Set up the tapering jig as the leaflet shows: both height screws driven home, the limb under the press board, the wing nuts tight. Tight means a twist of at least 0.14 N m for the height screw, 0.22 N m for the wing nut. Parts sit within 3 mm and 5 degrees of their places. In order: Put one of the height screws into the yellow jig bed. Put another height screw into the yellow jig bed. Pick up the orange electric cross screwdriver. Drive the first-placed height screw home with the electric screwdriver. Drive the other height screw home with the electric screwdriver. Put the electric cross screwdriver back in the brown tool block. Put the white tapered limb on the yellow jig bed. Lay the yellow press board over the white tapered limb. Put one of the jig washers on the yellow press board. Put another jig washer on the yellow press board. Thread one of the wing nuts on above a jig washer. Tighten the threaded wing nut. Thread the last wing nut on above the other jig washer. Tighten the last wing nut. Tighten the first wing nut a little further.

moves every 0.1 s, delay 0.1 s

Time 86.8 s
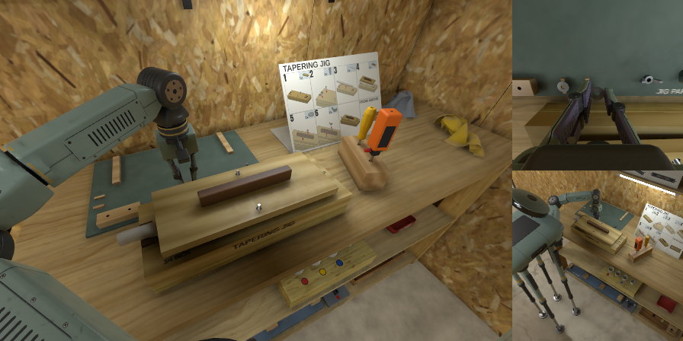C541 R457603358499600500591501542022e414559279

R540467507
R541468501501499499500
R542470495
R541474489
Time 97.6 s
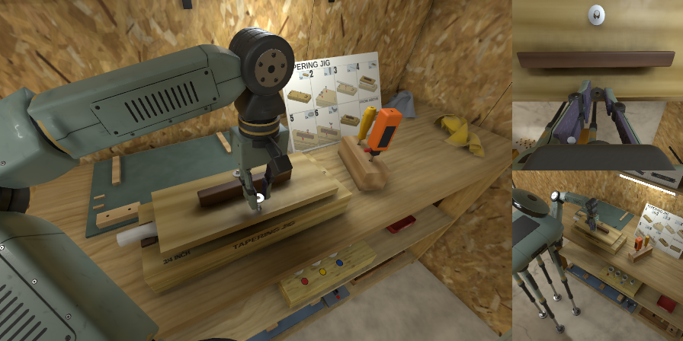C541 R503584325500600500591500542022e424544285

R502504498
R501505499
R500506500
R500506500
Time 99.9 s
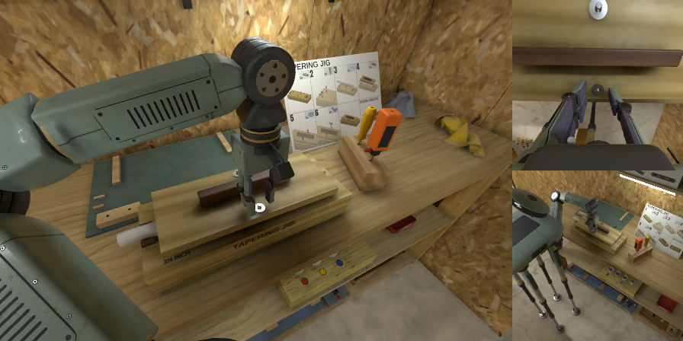C541 R503585324500600500589500545036e424544285

R479480538500470500500e506490500
R475492546500464500500e505499507
R474503548500461500500e506499508
R474508548500459500500e505503511
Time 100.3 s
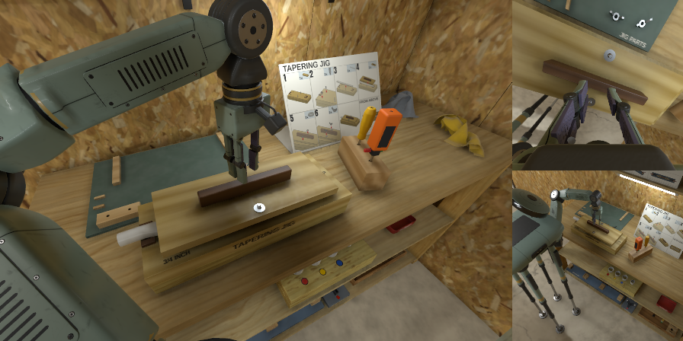C541 R495576339500600499564500577033e427540285

R474513548501457501500e505509516
R475519546501458501500
R478528541501460501500
R481536535501462501500
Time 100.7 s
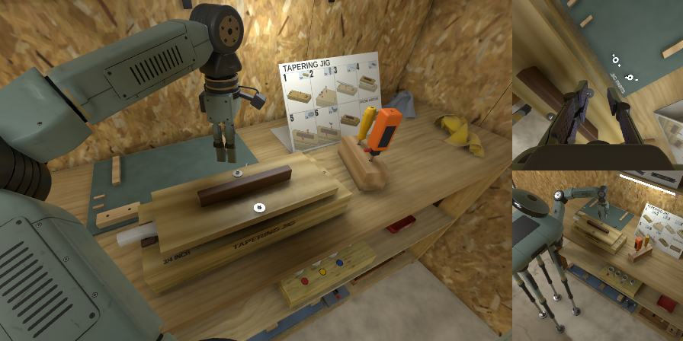C541 R484581359501600499509501600033e429542291

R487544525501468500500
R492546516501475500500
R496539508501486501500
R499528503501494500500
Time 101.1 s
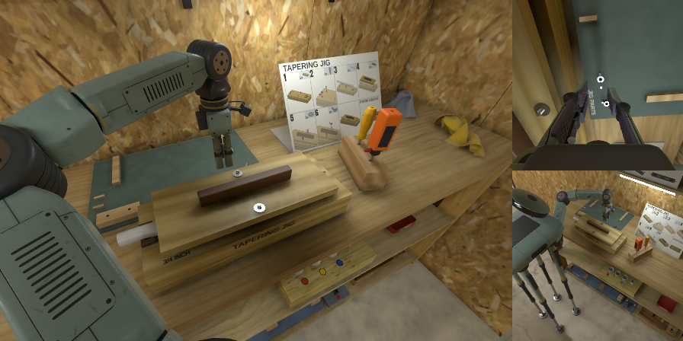C541 R478598370501600499462501593033e430546295

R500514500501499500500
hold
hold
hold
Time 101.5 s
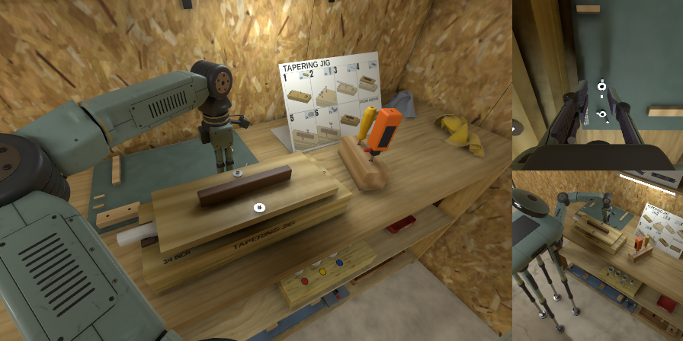C541 R478605371500600500458500591033e428549295

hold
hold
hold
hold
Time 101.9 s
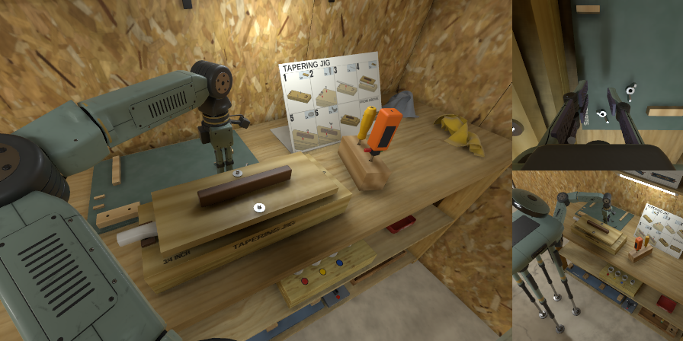C541 R478605371500600500458500591033e428549295

R500498502500480500500e498508503
R499496503500461500500
R499497504500452500500
R499498504500451500500e502502503
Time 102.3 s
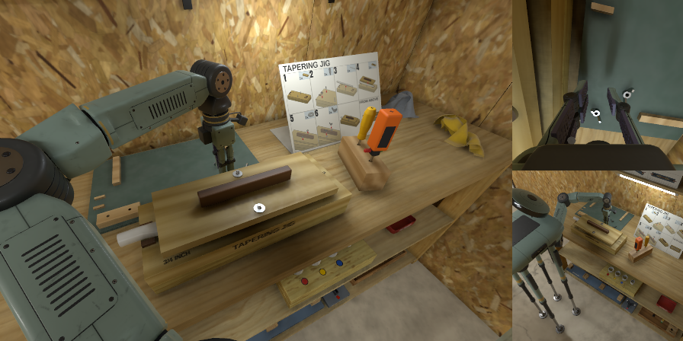C541 R478605371500600500435500576033e428551296

R499499504500451500500e501505504
R498501504500452500500e502499502
R498500504500451500500e501502503
R499500504500453500500e501504503
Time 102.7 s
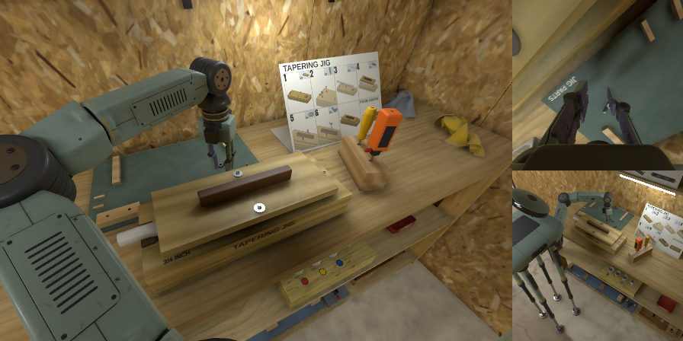C541 R477605373500600500401500515033e429550297

R499501504500452500500e503498502
R499501503500452500500e503494501
R499500503500451500500e501502503
R499501504500452500500
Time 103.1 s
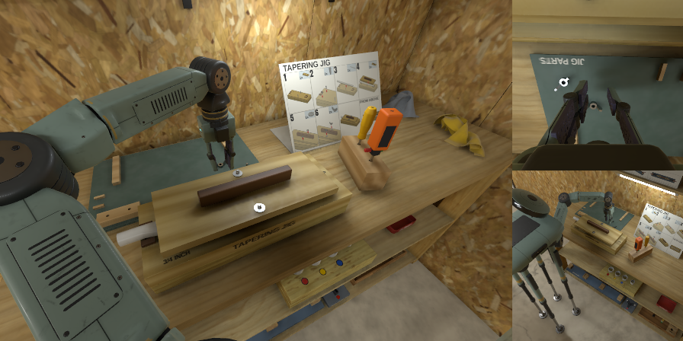C541 R477605375500600500415500448033e430550297

R499502504500452500500
R499500504500451500500e501503503
R499500504500452500500e500507504
R498502505500453500500e502500503
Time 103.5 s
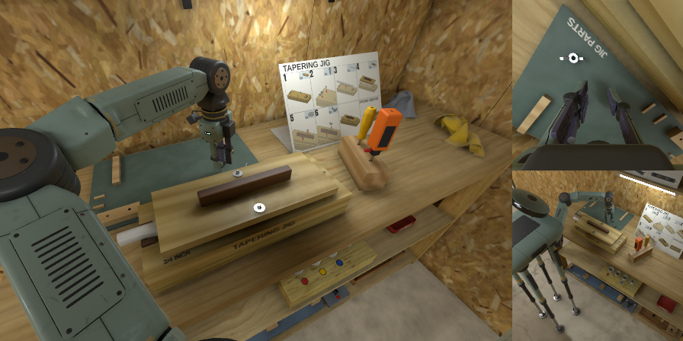C541 R476605376500600500470500405033e430550299

R498501506500456500500
R498500506500462500500
R498501504500477500500
R499501502500491500500
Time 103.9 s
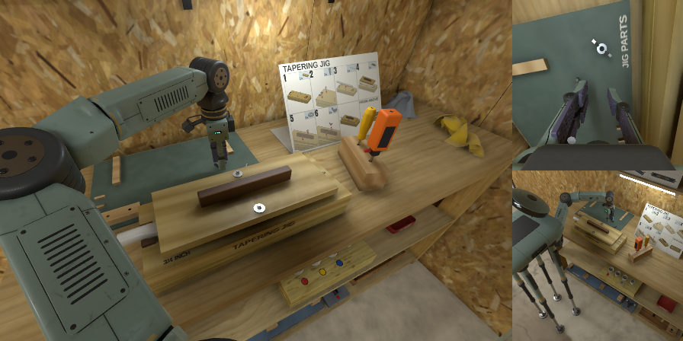C541 R475605379500600500532500405033e432549300

R500500500
hold
hold
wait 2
R506497500500520500500
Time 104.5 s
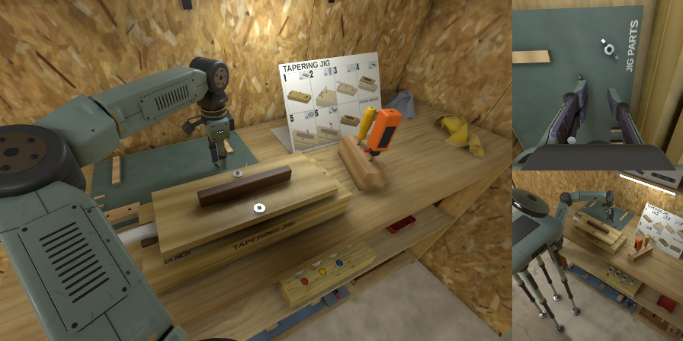C541 R475606379500600500539500408033e432549300

R511495501500540500500
R513496502500548500500
R512499502500548500500
R512500501500549500500
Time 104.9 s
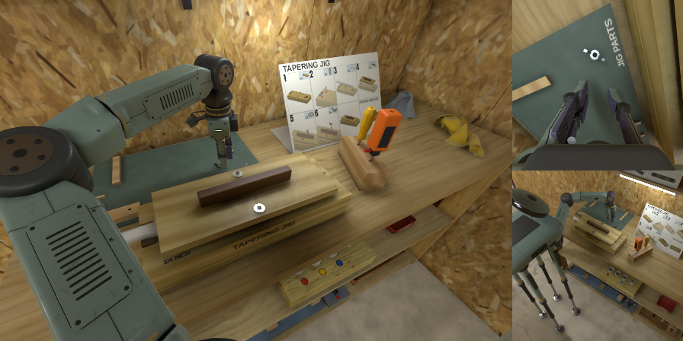C541 R479604379500600500495500400033e433551302

R511500501500550500500
R510501501500550500500
R510501501500549500500
R511501501500549500500
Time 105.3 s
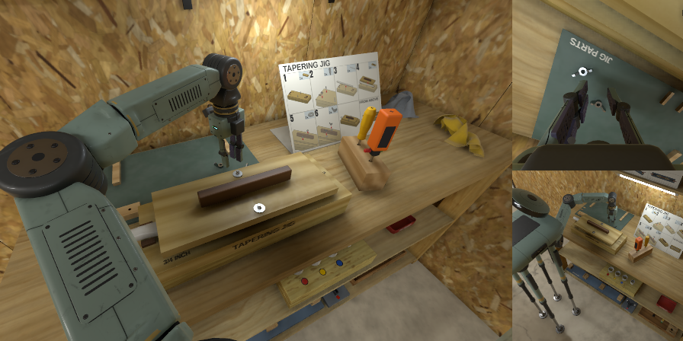C541 R484604380500600500424500435033e435555306

R511501501500550500500
R511502501500550500500
R512503502500548500500
R514502502500542500500e507509509
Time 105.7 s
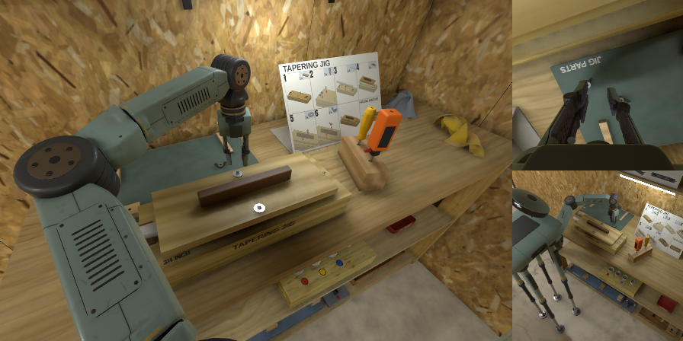C541 R488605380500600500400500492033e436558308

R515502502500534500500e507510509
R509502501500520500500e504506505
hold
R500500500
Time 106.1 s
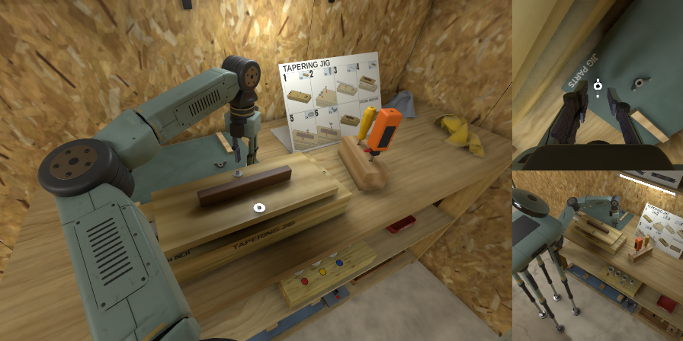C541 R493605381500600499408500540033e439561311

hold
hold
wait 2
R500509500
R500518500500499500500
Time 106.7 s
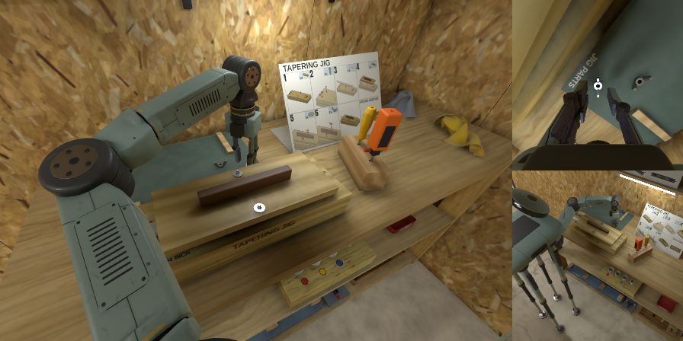C541 R493605381500600500409500540033e439561311

R500522500
R499518500500499500500
R500511500
hold
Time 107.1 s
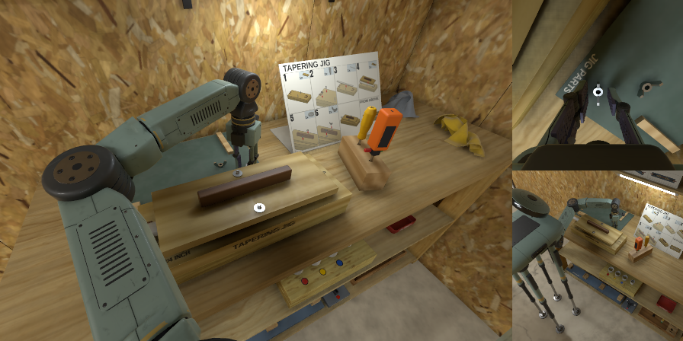C541 R493614381500600500408500539033e437565311

hold
R500500500500500500467
hold
hold
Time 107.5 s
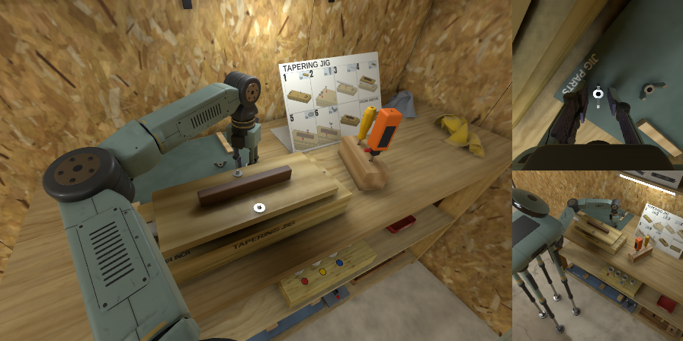C541 R493614381500600500408500539033e437565311

hold
hold
hold
hold
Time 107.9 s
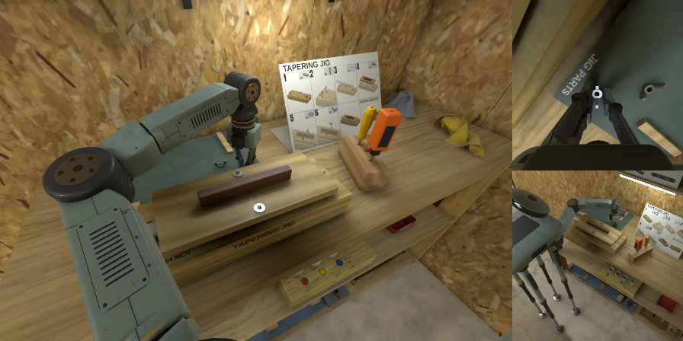C541 R493614381500600500408500539015e437565311

hold
hold
hold
R499487498500491500500
R498474495500480500500
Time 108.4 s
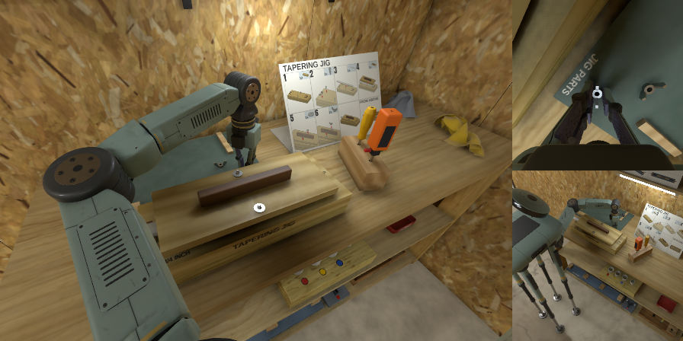C541 R493614381500600500408500539015e437565311

R496467491501468500500
R495470488500460500500
R494473485500456500500
R495476484500455500500
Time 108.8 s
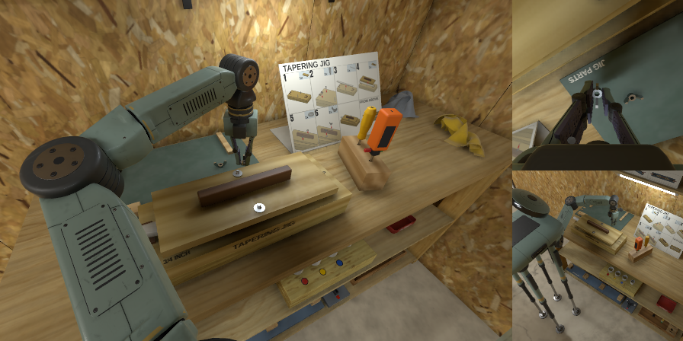C541 R492602378500600500400500497015e436557308

R495478484500455499500
R496480483499455499500
R497481482499455500500
R498481481499454500500e496482484
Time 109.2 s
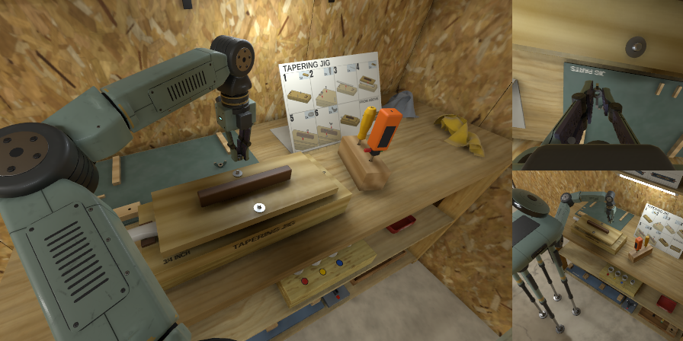C541 R490593371500600501423501437015e434548301

R498482479499455500500e493493487
R499482477500454500500e492494486
R500483472500455500500e491496485
R502485470499460500500e492491482
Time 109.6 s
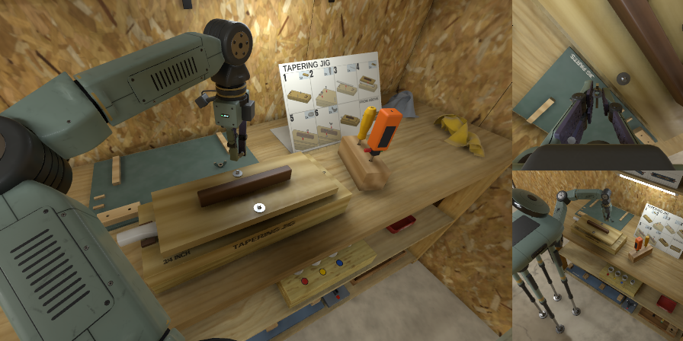C541 R489585362500600501479501402015e431543294

R503493475499472499500e494491484
R504500482499485500500
R503503491499495500500
hold
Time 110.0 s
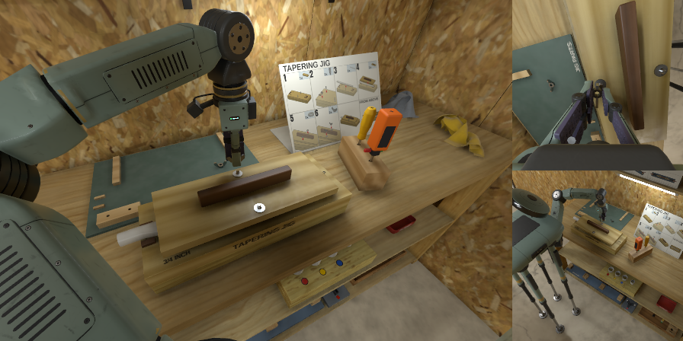C541 R490582351500600500522501402015e428539287

hold
hold
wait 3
R500501500500498500500
R500503499500493500500
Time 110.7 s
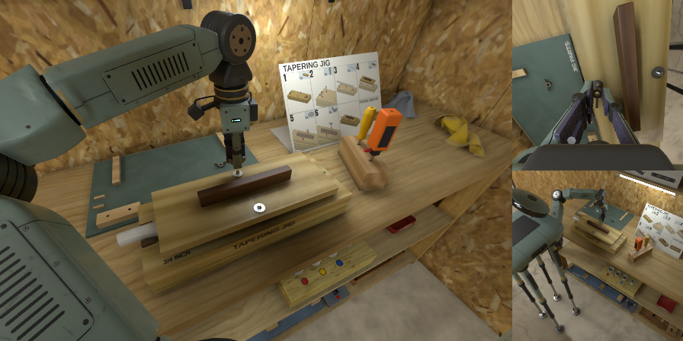C541 R490582351500600500522500402015e428539287

R500505499500490500500
R500506500500489500500
R500505500500491500500
R500505500500493500500
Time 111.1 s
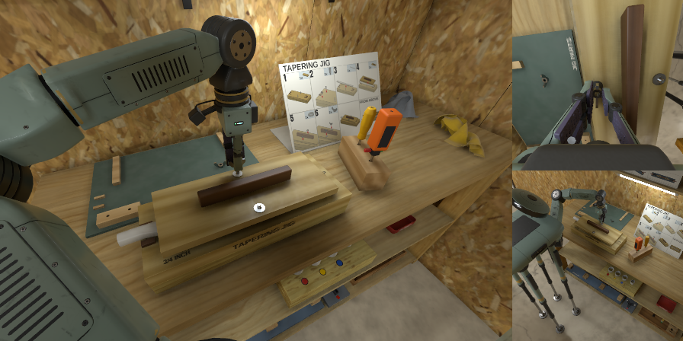C541 R490584350500600500534500406015e428538287

R500505500500495500500
R501506500
R501506500
R500505500
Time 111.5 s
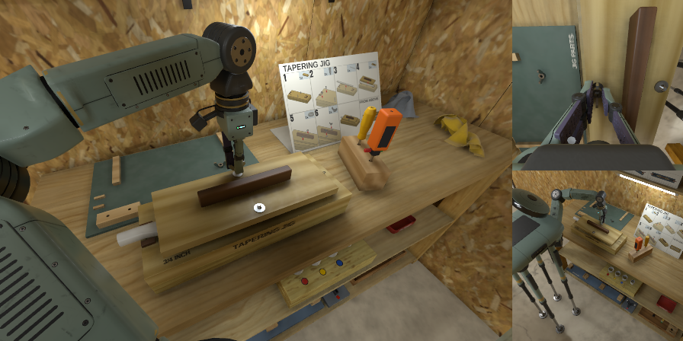C541 R490586350500600500541500409015e428538286

R500504500
hold
hold
R500500500
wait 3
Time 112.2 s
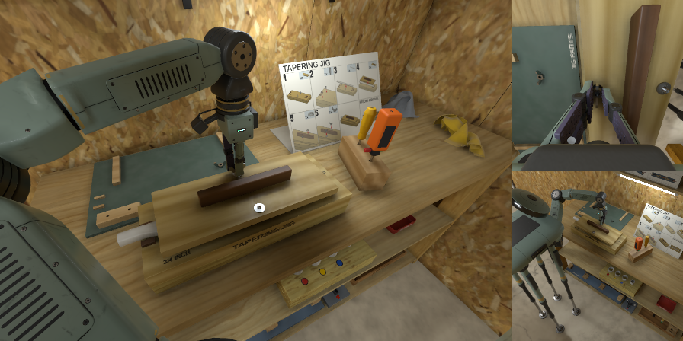C541 R491587350500600500541500409015e428538286

R500501500500525500505
R499501500500549500500
R499501500500559499500
R499502500500560499500e494528513
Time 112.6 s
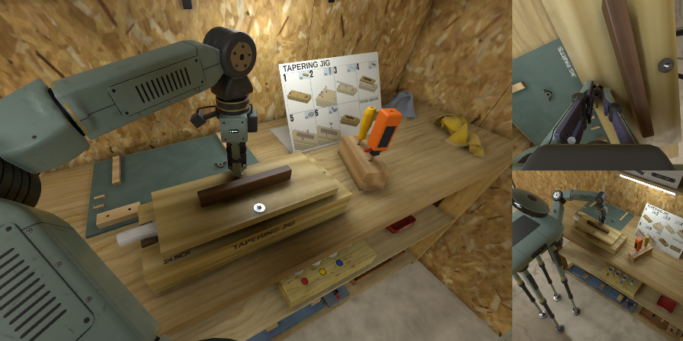C541 R490587350500600500496500400015e427542288

R499502500500560500500
R500501501500561500500e498517509
R500502501500561500500e499509505
R500502501500562500500e500500500
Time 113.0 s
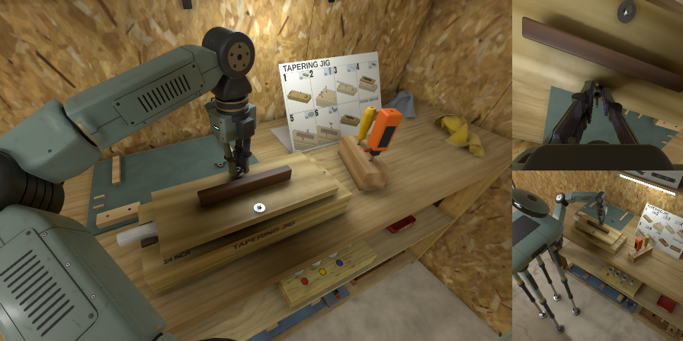C541 R490588351500600500421500439015e425552293

R500502501500561500500e500501500
R500502501500560500500e500499499
R500501501501561500500
R500502501501560500500e499502500
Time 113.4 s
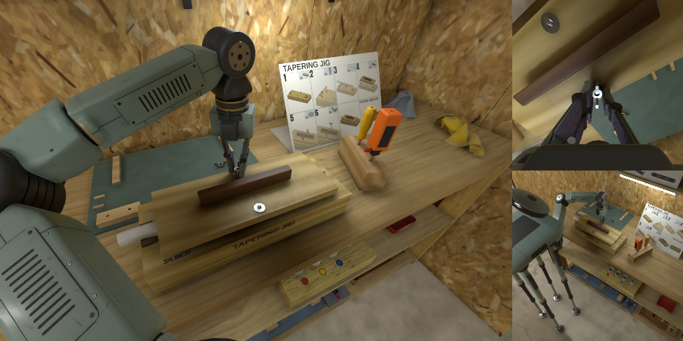C541 R490588351500600500403500524015e426552293

R501501501500559500500e500497499
R501501500500560500500e500498499
R501501500500561500500e500502501
R501501500500562500500e500503501
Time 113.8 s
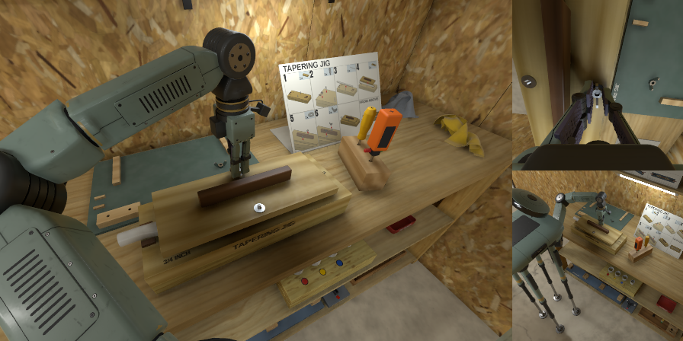C541 R491588351500600500457500590015e425552293

R501501500500560500500e500498499
R501501500500561500500e500501501
R501501500500561500500e500498499
R501501499500560500500e500502501
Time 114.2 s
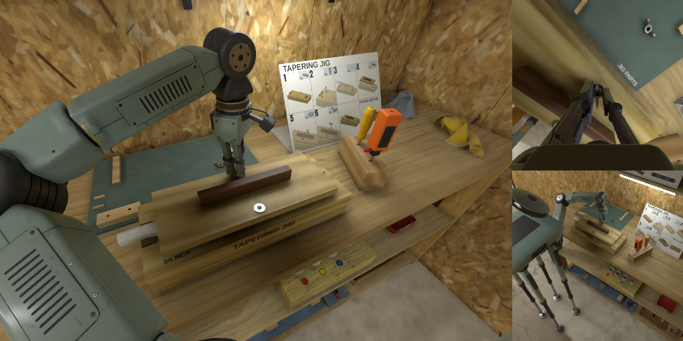C541 R491588351500600500552500586015e426552294

R501501499500560500500e499500499
R500501499500560500500e499502500
R500501499500562500500e499500499
R500501499500560500500e500502501
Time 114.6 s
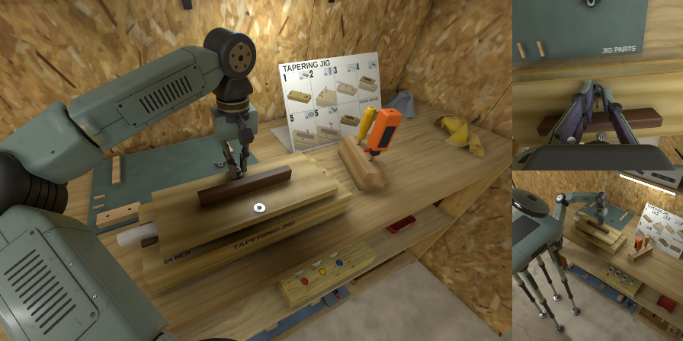C541 R491588351500600500597500525015e425553294

R500501499500560500500e500501500
R500502499500556500517
R500502499500537500500
R500501500
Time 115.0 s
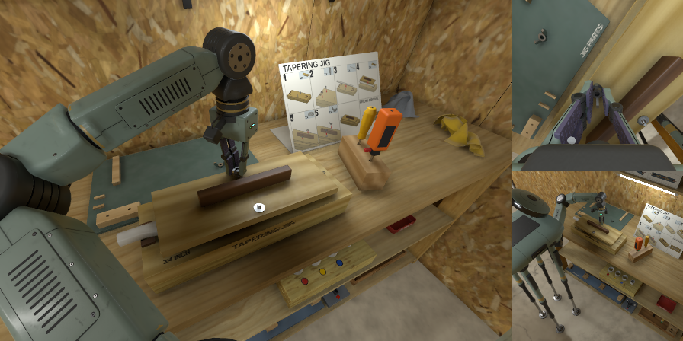C541 R491588350500600500584500446018e425554294

hold
hold
R500500500500500500500
R500500500500496500518
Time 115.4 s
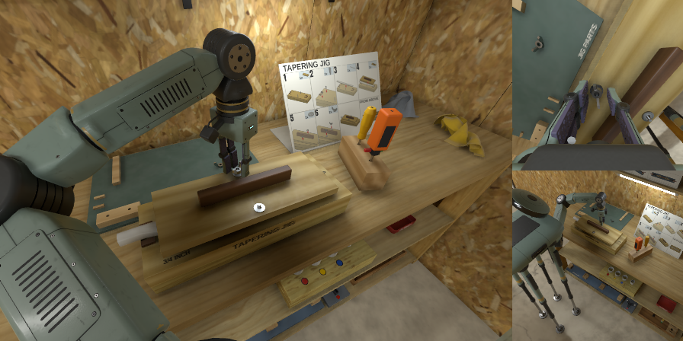C541 R491588350500600500582500442032e425556295

R500500500500477500500e501488495
R500500500500456500500
R500499500500446500500
R501499500500445500500
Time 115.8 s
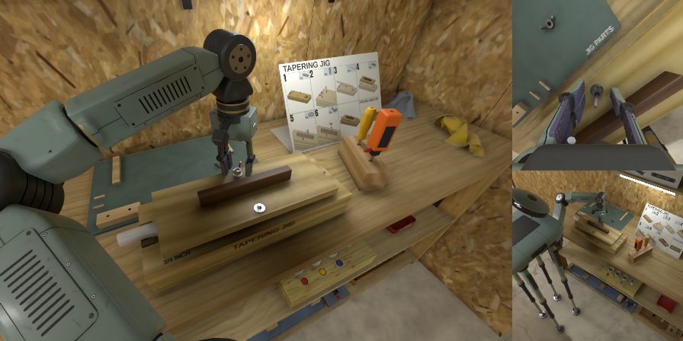C541 R491588350500600500598500482047e425551293

R500500501500444500500
R500500501500444499500e502490495
R500499501500444499500e501495497
R500500501500445500500e500499499
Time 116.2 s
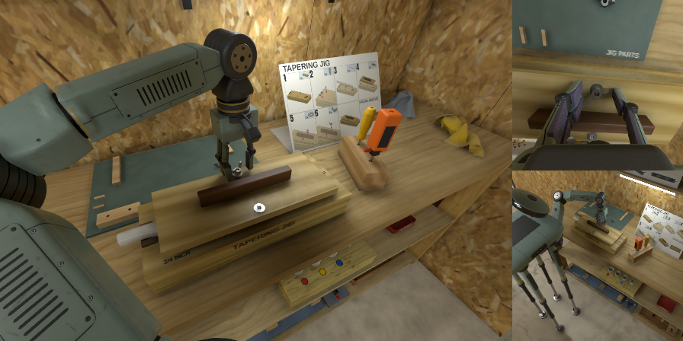C541 R491588351500600500581500559050e427544289

R500500500500443500500e500501501
R500499500500443500500e500500500
R499500500500443500500e499503501
R499500501500444500500e500501500
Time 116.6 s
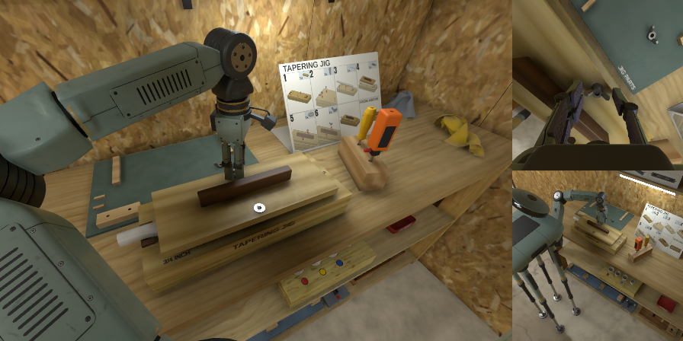C541 R491588351500600500510500599050e427544289

R500500501500443499500e500501500
R499500500500444500500e499502501
R499500499500443500500e499499499
R500500500500443500500e500498499
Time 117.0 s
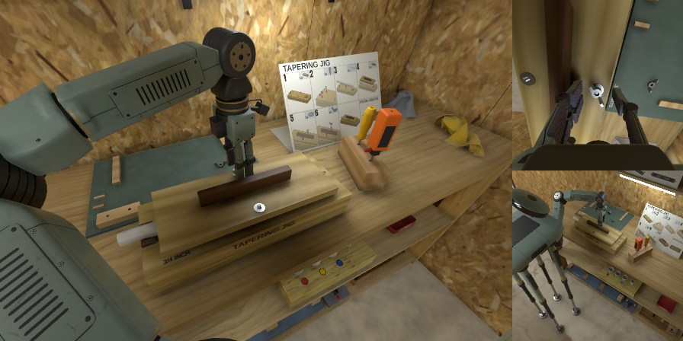C541 R490588351500600500435500576050e427544289

R500500500500443500500e501497498
R499500500500444500500e499502500
R499500499500444500500e499501499
R500500499500443499500e499501500
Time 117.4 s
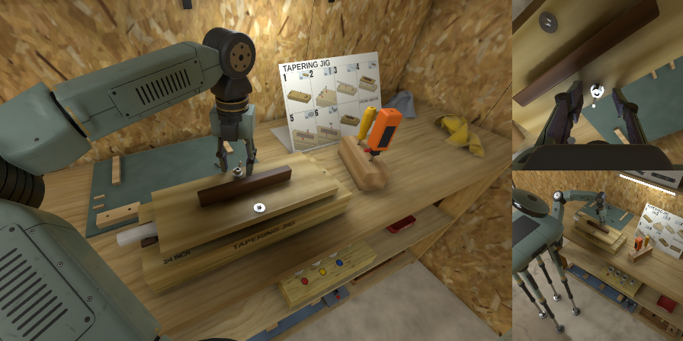C541 R490588351500600500400500503050e427544289

R500500499500443500500e499502501
R500500500500444500500e500500500
R500500500500444500500e501498499
R500500499500444500500e501496498
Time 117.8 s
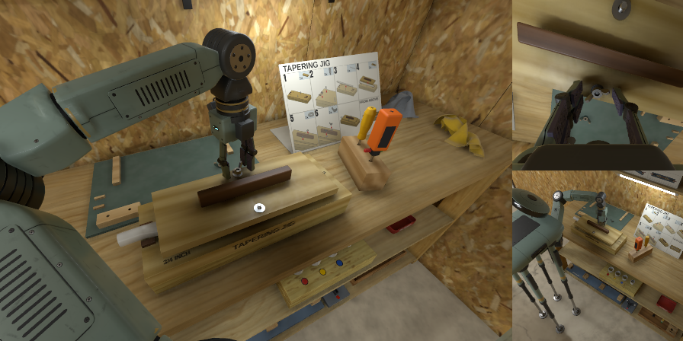C541 R490588351500600501431500428050e426544289

R500500499500443499500e500501500
R500500499500443499500e501496498
R500500500499444500500e503489495
R501500500499448500461e503493498
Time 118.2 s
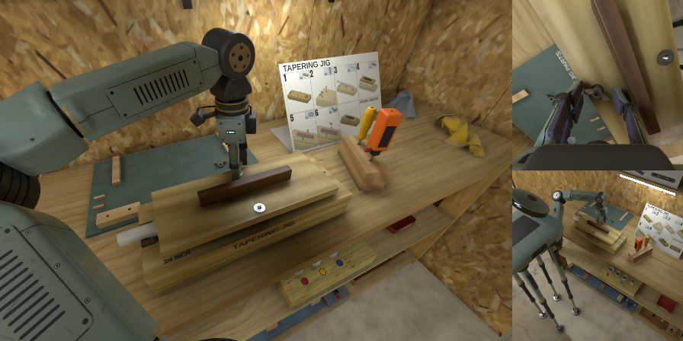C541 R490588350500600500506500400050e426543288

R501500500500466500500
Re499502500
R500500500500497500500
hold
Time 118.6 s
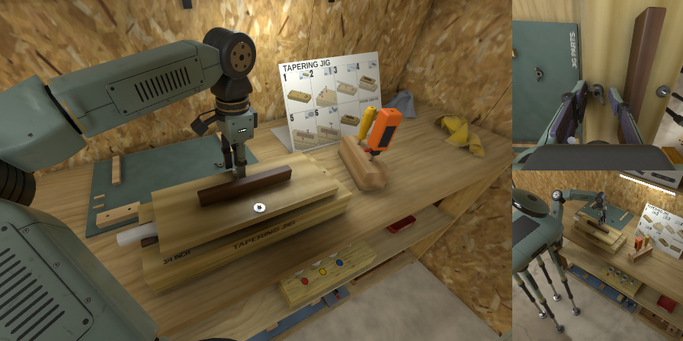C541 R490588350500600500545500411033e427541287

hold
hold
hold
R500499499
R500499499500500500495
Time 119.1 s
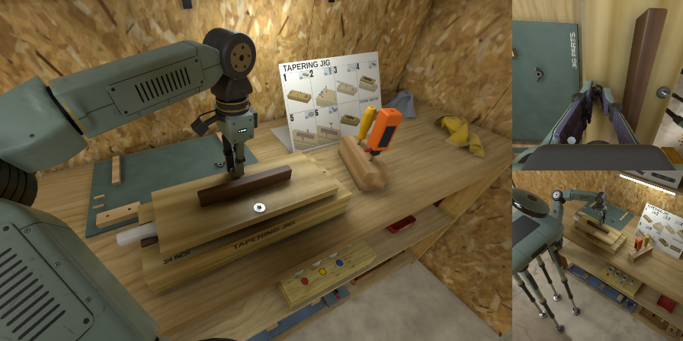C541 R491588350500600500546500411015e427541287

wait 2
R500499499500524500500
R499499499500547500500
R499499499500557500500
R499499500500557500500e496525513
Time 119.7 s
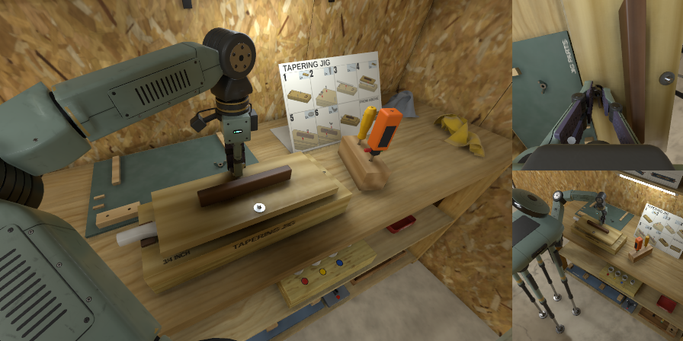C541 R490588350500600500515500401015e426545289

R499499500500557500500
R499499500500556500500e499508504
R499499500500557500500e499502500
R499499500500556500500e500499499
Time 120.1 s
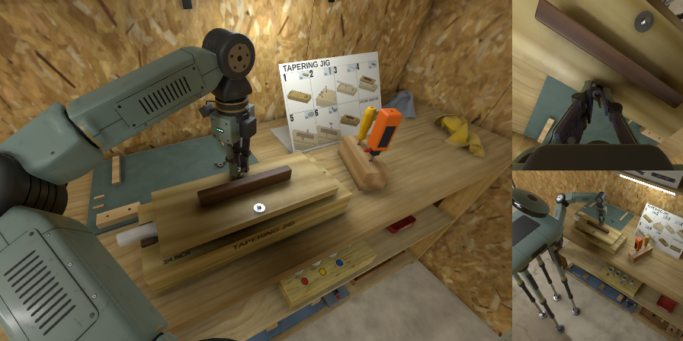C541 R490588350500600500437500422015e425553293

R499499500500557500500e500496498
R499499500501558500500e500498499
R499499500501557500500e500499499
R500499500500556500500e501501501
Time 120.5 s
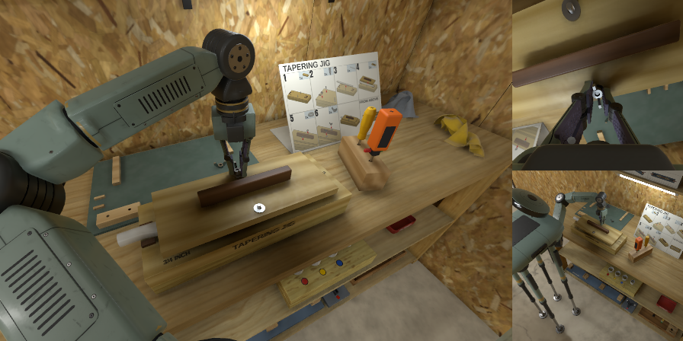C541 R490588351500600500400500495015e425552293

R500499501500557500500e501499501
R500499501500558500500e500501501
R500499500500557500500e500499500
R500499500501557500500e500502501
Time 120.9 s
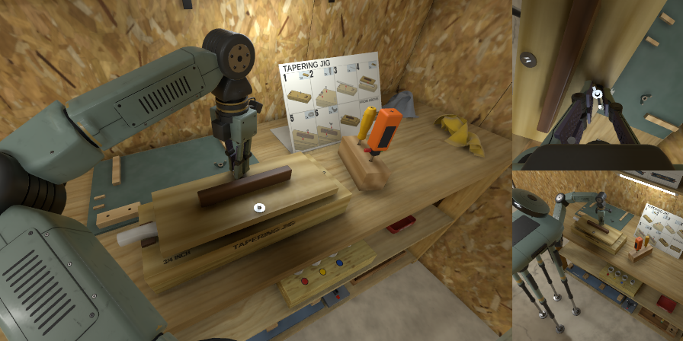C541 R490588351501600500429500570015e425553293

R500499500501556500500e500500500
R500500500500557500500e501500501
R500500500500557501500e501496499
R500500500500558501500e501500501
